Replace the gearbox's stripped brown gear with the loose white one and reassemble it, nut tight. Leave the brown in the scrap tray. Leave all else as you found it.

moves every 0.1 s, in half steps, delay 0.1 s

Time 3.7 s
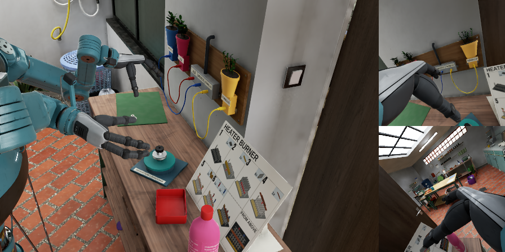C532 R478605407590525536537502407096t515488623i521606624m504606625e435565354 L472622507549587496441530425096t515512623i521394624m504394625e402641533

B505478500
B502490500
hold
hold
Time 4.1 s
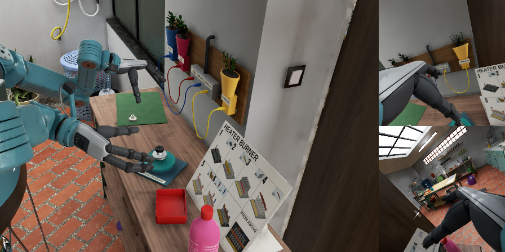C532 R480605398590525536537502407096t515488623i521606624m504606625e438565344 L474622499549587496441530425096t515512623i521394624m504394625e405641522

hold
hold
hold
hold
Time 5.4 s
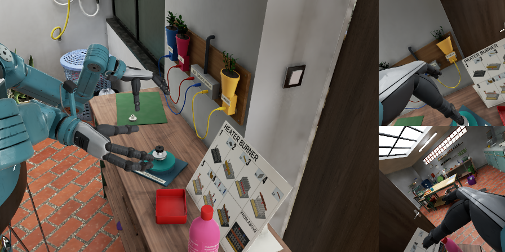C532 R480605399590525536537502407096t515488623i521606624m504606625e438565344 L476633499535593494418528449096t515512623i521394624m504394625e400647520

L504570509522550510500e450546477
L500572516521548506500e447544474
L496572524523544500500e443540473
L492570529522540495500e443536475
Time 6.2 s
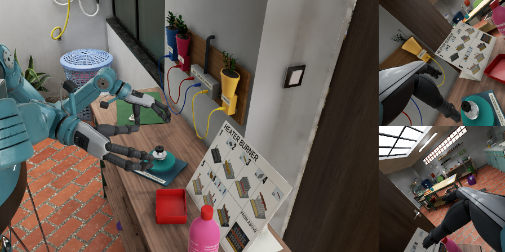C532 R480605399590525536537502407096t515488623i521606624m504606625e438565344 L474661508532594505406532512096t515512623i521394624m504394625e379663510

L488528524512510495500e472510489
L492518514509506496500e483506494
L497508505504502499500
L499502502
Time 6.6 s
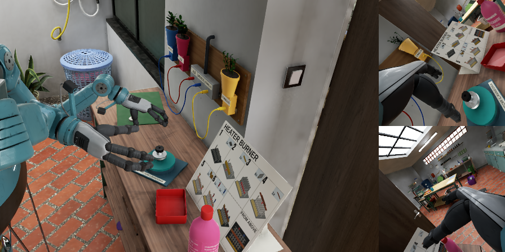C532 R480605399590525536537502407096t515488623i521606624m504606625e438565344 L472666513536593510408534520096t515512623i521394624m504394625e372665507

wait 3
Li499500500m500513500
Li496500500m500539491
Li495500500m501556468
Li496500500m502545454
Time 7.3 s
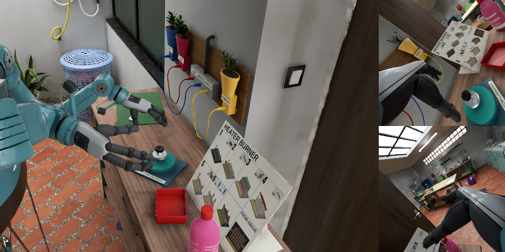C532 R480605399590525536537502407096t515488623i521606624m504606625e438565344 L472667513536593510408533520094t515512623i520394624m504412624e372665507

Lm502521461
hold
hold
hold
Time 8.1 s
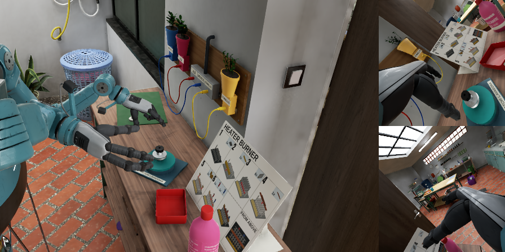C532 R480605399590525536537502407096t515488623i521606624m504606625e438565344 L473667513535593509408532523062t515507624i515404625m506456575e373665509

L518516501500530516500t500488500i500513500
L518518501502532517500t500488500i500505500
L518518501502534517500t500489500i500505500
L518518501501534519500t500491500i501510499m500500499
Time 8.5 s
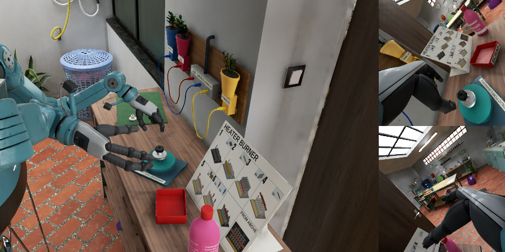C532 R480605399590525536537502407096t515488623i521606624m504606625e438565344 L476670513526596505411522541039t515492624i515420625m506456575e379660516

L520516501501532519500t500501500i500502500
L520518501502532517500t500501500i500501500
L520518501500532516500t500499500i500497501
L518518501499532518500m500500501
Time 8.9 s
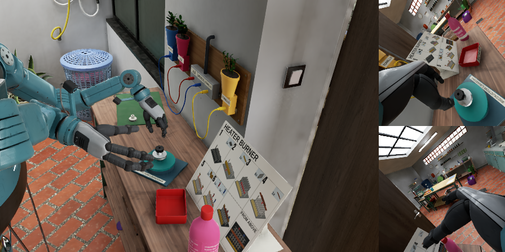C532 R480605399590525536537502407096t515488623i521606624m504606625e438565344 L480674513513599501422510562032t515487624i515424625m506456574e390652521

L516518500502530517500i500499500
L513518499503526513500
L509518498500516508500
L506518500
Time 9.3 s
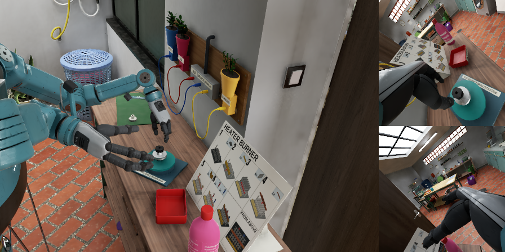C532 R480605399590525536537502407096t515488623i521606624m504606625e438565344 L482678513502600500436501577030t515484624i515423625m506456575e401645521

L504514501
L502510501502500501500
hold
hold
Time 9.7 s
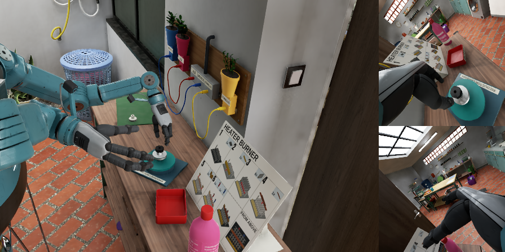C532 R480605399590525536537502407096t515488623i521606624m504606625e438565344 L483681513500600500439500579030t515484624i515423625m506456575e403644521

hold
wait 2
L496512499
L493524496
L491536494
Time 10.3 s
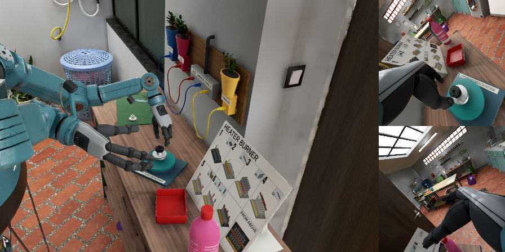C532 R480605399590525536537502407096t515488623i521606624m504606625e438565344 L483683513500600500439500579030t515484624i515423625m506456575e403645520

L491540494
L495536497500502500500
L498524499
L500514500
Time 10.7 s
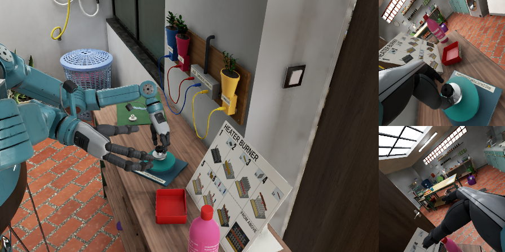C532 R480605399590525536537502407096t515488623i521606624m504606625e438565344 L481690512500600500439500579030t515484624i515423625m506456575e401647519

L498508499
hold
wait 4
Lt500495500i500505500
hold
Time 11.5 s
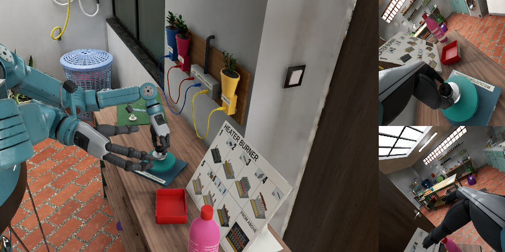C532 R480605399590525536537502407096t515488623i521606624m504606625e438565344 L481692512500600500439500579030t515484624i515423625m506456575e401648519

Lt500495500i500505500
Lt500496500i500505500
Lt500496500i500505500
Lt500496500i500505500
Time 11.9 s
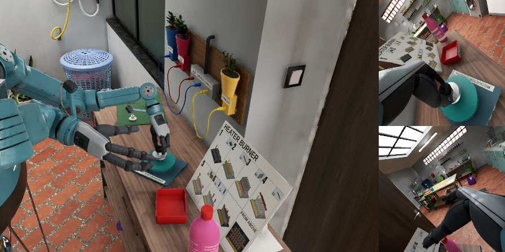C532 R480605399590525536537502407096t515488623i521606624m504606625e438565344 L481692512500600500439500579021t516479625i516429625m506456575e401648519

Lt500495500i500505500
Lt499500500i500501500
Lt500491498i501509498m500500498
Lt501481495i502519494m500500497
Lt502474491i503525490m500500497
Li504524491m500500497
L502500501500496500500t502474491i504525491m500500497
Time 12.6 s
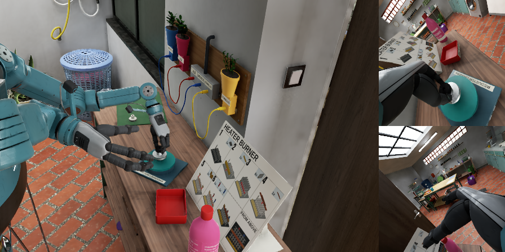C532 R480605399590525536537502407096t515488623i521606624m504606625e438565344 L481692512500600500439500579014t515475624i515434625m507456572e401648519

L502498501500488500500m500500497
L500498500501478498500i504525491m500500497
L502500501501468498500
L502500501500462500500t505473492m500500497
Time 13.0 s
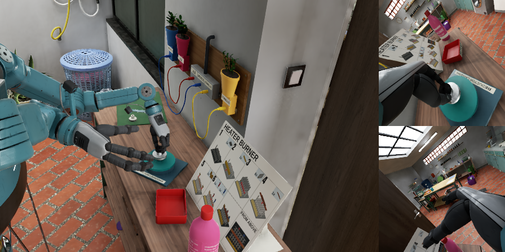C532 R480605399590525536537502407096t515488623i521606624m504606625e438565344 L481692512500600500433500574014t514475624i515434625m507456568e399649519

L503498503500458500500
L503500503500460500500m500500497
L503500503500466500500e483518485
L501500504500476500500t508473491i504523491m500499498
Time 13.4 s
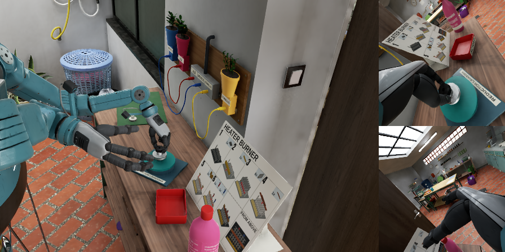C532 R480605399590525536537502407096t515488623i521606624m504606625e438565344 L481692512500600500416500554015t511475624i515435625m507456565e393653517

L501500502501486498500
L501500502501492498500
hold
hold
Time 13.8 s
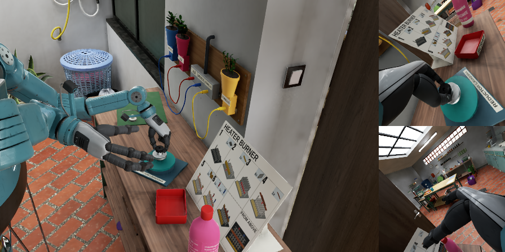C532 R480605399590525536537502407096t515488623i521606624m504606625e438565344 L481692512500600500410500543015t515475624i515435625m507455563e391655516

hold
hold
hold
L500500500500474500500t503475492i504523492
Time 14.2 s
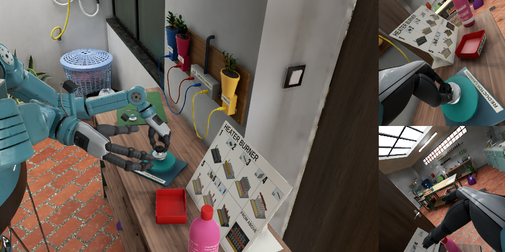C532 R480605399590525536537502407096t515488623i521606624m504606625e438565344 L481692512500600500410500543015t516475624i515435625m507455563e391655516

L500500500500444500500i504522493
L500500500500422500500t502476493i504521493
L500500500500410500500t502477493i503521493e491534433
L500500500500404500500
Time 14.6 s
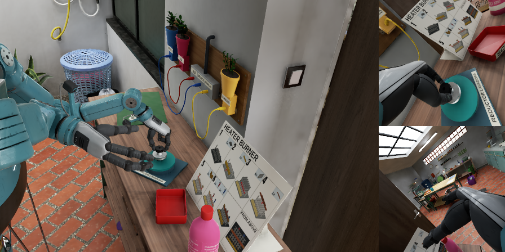C532 R480605399590525536537502407096t515488623i521606624m504606625e438565344 L481692513500600500400500503015t516475624i516434625m507455563e388659511

L500500500500402500500
L500500500500402500500e527506453
L500500500500402500500e536490482
L500500500502402501500e549478494
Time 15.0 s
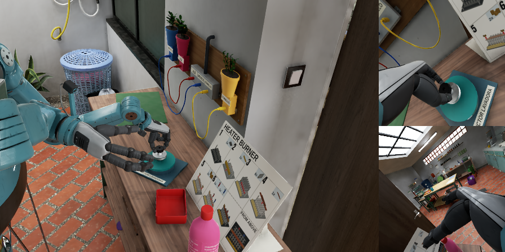C532 R480605399590525536537502407096t515488623i521606624m504606625e438565344 L481692513500600499422500438015t515475624i515434625m507455563e391664497

L500500500502402501500e562470493
L500500500500402500500t503478494i504520493e570466477
L500500500500404500500
L500500500499416502500
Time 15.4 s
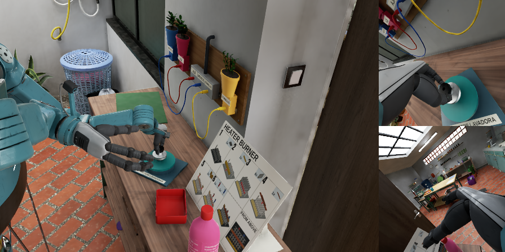C532 R480605399590525536537502407096t515488623i521606624m504606625e438565344 L481692513501600500481500402015t515475624i516434625m507455563e402659494

L501500498499432502500
L500500500501458502500
L500500500501482502500
L500500500500494500500
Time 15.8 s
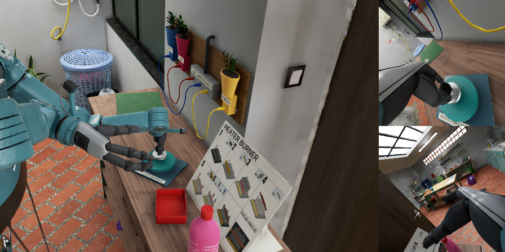C532 R480605399590525536537502407096t515488623i521606624m504606625e438565344 L481692513500600501522501402015t515475624i517434625m507455563e413652487

hold
hold
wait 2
L502500501500502500500t502489497i500510497
L502500501500506500500t499500500i500501500
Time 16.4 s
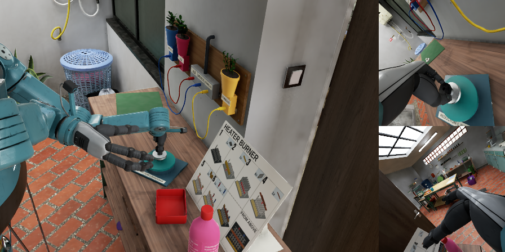C532 R480605399590525536537502407096t515488623i521606624m504606625e438565344 L481692513500600500523500403015t515475624i517434625m507455563e414651486

L500500500500518500500t500501500i500499500
L500500500500532500500t500501500i501499500
L502500501500562500500t501502500i501498500
L502500501500592500500t500503500i501498500e431538558
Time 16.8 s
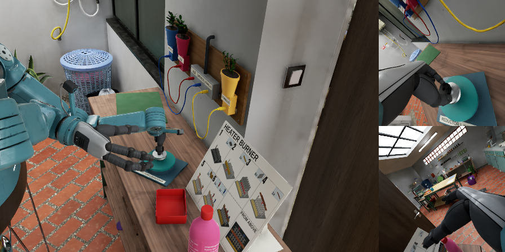C532 R480605399590525536537502407096t515488623i521606624m504606625e438565344 L481692513501600500505500400019t515477625i516432626m507455563e411654488

L500500500500608500500t500507500i500492500m500501504
L500500500500610500500i499493500m500502507
L500500500500610500500t500503500m500502507
L501500498500610500500m499500506
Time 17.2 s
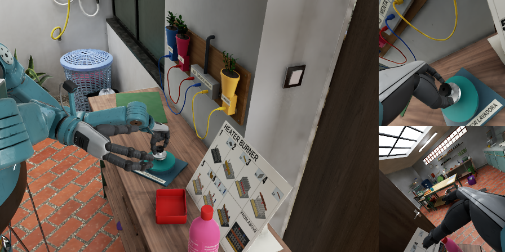C532 R480605399590525536537502407096t515488623i521606624m504606625e438565344 L481692513500600501435500424028t515483625i516424626m507457568e396660501

L500500500498612499500t500499500i499500500m499499504
L500500500498612499500m500499503
L502498501498610499500
L502498501498608501500
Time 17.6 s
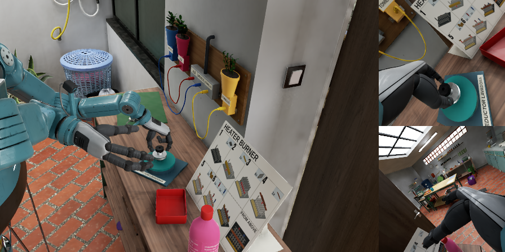C532 R480605399590525536537502407096t515488623i521606624m504606625e438565344 L481692512500600501400500494027t515483625i515424626m506457574e386655519

L501498502498608501500
L499498504498610499500
L499498502496610499500
L502498501498608499500
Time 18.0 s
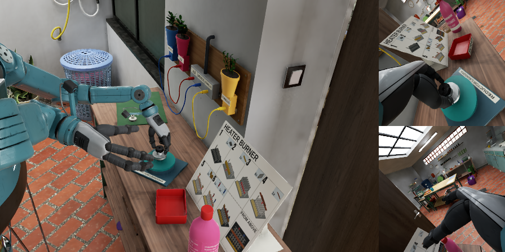C532 R480605399590525536537502407096t515488623i521606624m504606625e438565344 L481692512500600501426499567027t515483625i515424626m506456574e393645528

L502498499498598499500
L501498498500582500500
L498498499500548500500
L498498501502518501500
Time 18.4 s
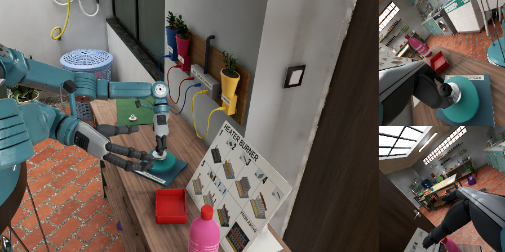C532 R480605399590525536537502407096t515488623i521606624m504606625e438565344 L481692512500600499481501598027t515483625i515424626m506456574e411635522

L499500502
hold
hold
Lt500495500i500506500
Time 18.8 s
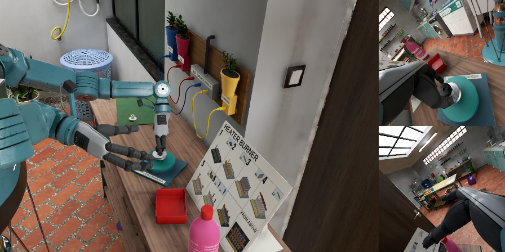C532 R480605399590525536537502407096t515488623i521606624m504606625e438565344 L481691512500600500484500599027t515483625i515424626m506456574e414633520

hold
Lt500495500i500506500
Lt500495500i500506500
Lt500495500i500506500
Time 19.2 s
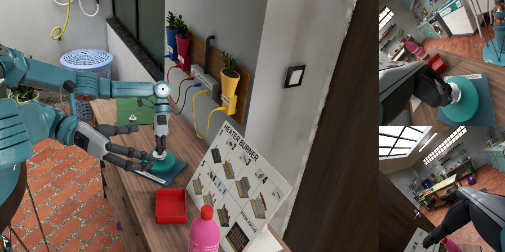C532 R480605399590525536537502407096t515488623i521606624m504606625e438565344 L481691512500600500484500599019t515478625i515430626m506456574e414633520

Lt500500499i500506500
Lt500495499i500505499
Lt501487497i501512496m500500498
Lt502479495i503519494m500500497
Lt502477494i503520493m500500497
L500500500500486500500i503521493m500500497
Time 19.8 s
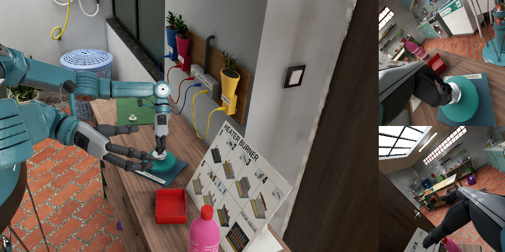C532 R480605399590525536537502407096t515488623i521606624m504606625e438565344 L481692512500600500484500599015t515476624i515434625m507456572e414633520

L500500500500460500500m500500497
L499500502500432500500m500500497
L499500502500410500500m500500497
L499500502498398499500
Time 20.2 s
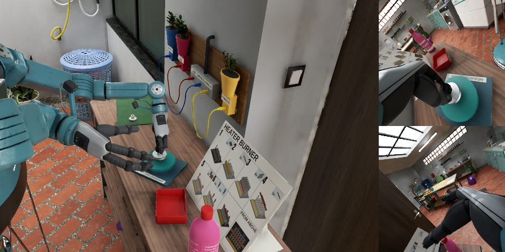C532 R480605399590525536537502407096t515488623i521606624m504606625e438565344 L481692512499600500459499591015t515475624i515435625m507456569e405638524

L499500502499392498500m500500497
L499500502501392498500e435538502
L500500500500394500500m500500497
L500500500500394500500
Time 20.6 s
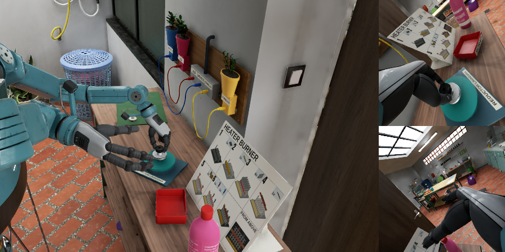C532 R480605399590525536537502407096t515488623i521606624m504606625e438565344 L481692512500600500408500538015t514475624i515434626m507456565e389646529

L499500502500392500500
L499500502501390498500m500499499
L499500502502390501500
L499500502502392501500
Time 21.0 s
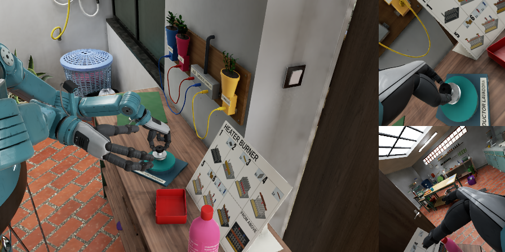C532 R480605399590525536537502407096t515488623i521606624m504606625e438565344 L481691512500600499407500464015t514475624i515434626m507456563e388656518

L499500502502392501500
L499500502501392502500
L500500500501392502500
L498500499501400502500
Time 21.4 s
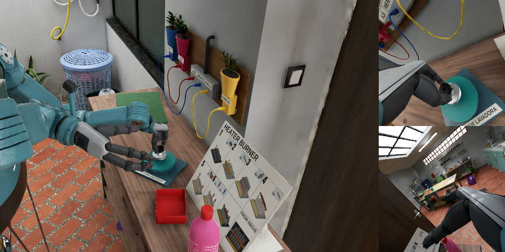C532 R480605399590525536537502407096t515488623i521606624m504606625e438565344 L481691513501600499468499405015t514475624i515435625m507455563e403657496

L498500499501412502500
L499500498501438502500
L499500498502470501500
hold
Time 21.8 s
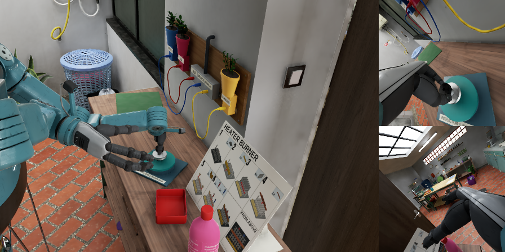C532 R480605399590525536537502407096t515488623i521606624m504606625e438565344 L481691513500600500519500402015t514475624i515434625m507455563e413652488

hold
hold
L500500500500502500500t501489497i502511497
L500500500500506500500t499500500i500501500
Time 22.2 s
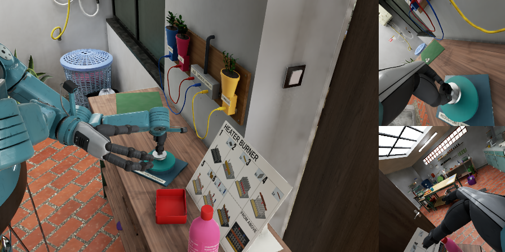C532 R480605399590525536537502407096t515488623i521606624m504606625e438565344 L481691513500600500523500403015t515475624i515434626m507455563e414651488

L500500500500516500500t500501500i500499500
L500500500500532500500t500501500i500499500
L502500501500564500500t500502500i500498500e450530541
L502502501500592500500t499503500i500498500
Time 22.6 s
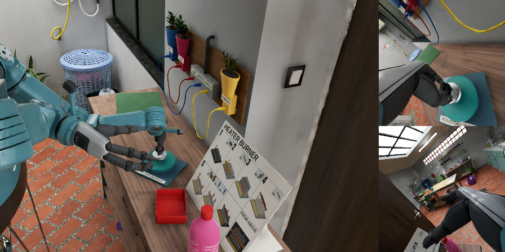C532 R480605399590525536537502407096t515488623i521606624m504606625e438565344 L481691513500600500505500400019t515477625i514432626m507455563e411653489

L500502500500606500500t500508500i501492500m500501504
L500500500500610500500t500508499m500501506
L502498501500612500500t500503500m499500507e433500590
L502498499498610499500t500499500m499500506
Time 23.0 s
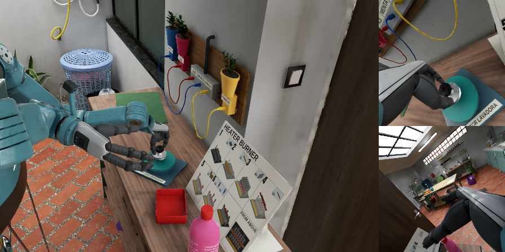C532 R480605399590525536537502407096t515488623i521606624m504606625e438565344 L481692513500600501435500424029t515485624i515424626m507456567e396659503

L501500498498610499500m500500505
L500498500498610499500
L500498500498610499500m500500502
L502498501498610499500
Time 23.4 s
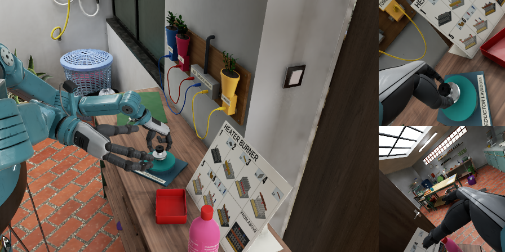C532 R480605399590525536537502407096t515488623i521606624m504606625e438565344 L481692512499600501400499493028t515483624i515423626m506456573e387654521

L501498502498610499500
L503498503496610499500
L501498502496610499500
L502496501498608499500
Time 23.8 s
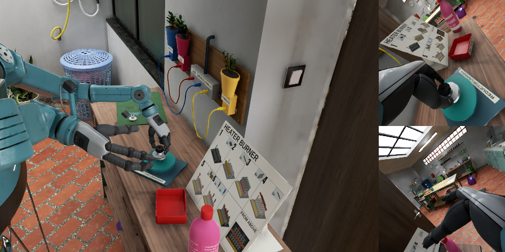C532 R480605399590525536537502407096t515488623i521606624m504606625e438565344 L481692512499600500425499566028t515483624i516423626m506456574e393644529

L502496499500598500500
L501498498500580500500
L501498498500548500500
hold
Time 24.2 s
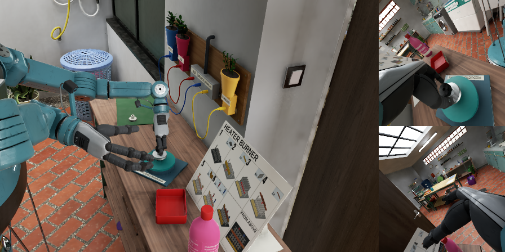C532 R480605399590525536537502407096t515488623i521606624m504606625e438565344 L481692512500600500479500598028t515483624i516423626m506456574e411635522

L499500502
hold
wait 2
Lt500497500i499504500
Lt500495500i499506500
